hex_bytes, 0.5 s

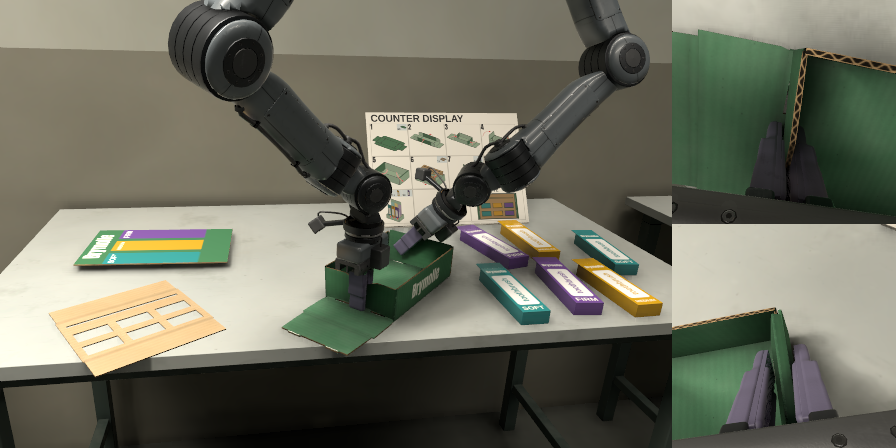R 160 436 1076, -53 77 37, 58 0 82, 20. L 58 466 876, 0 100 0, 57 -1 82, 7. Base. Camera 481, 1 34 94, 100 -3 0

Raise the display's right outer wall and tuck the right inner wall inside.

7E081B8437FE8027F7E6D8047FF800800800800F33800800800
